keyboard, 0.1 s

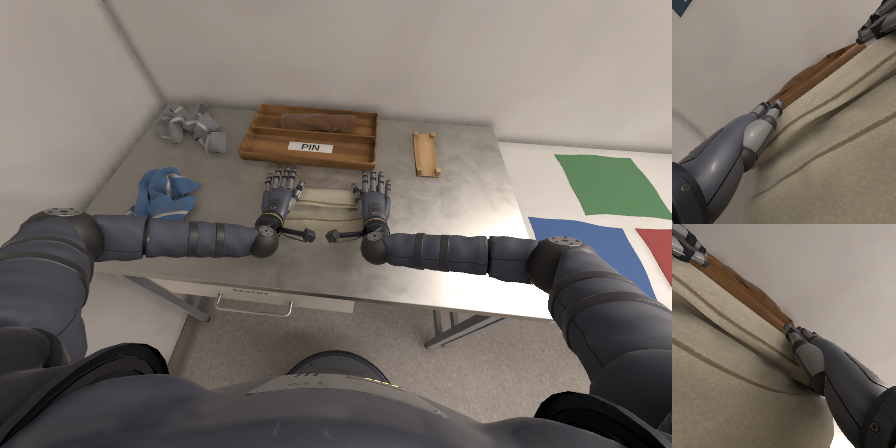R 89 621 455, 4 86 51, 7 -52 85, 29, tips 55 104 74, 27 144 97, 4 153 102, -18 145 97, -40 122 87. L -136 621 469, 4 85 52, -5 52 -85, 27, tips 54 -104 74, 27 -143 97, 4 -150 106, -17 -144 98, -40 -123 85. Base. Head 6 57. Camera 1466, 0 84 54, 100 0 0

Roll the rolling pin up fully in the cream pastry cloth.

R> f1 s5 L> a1 s4 thumb 1 0 0
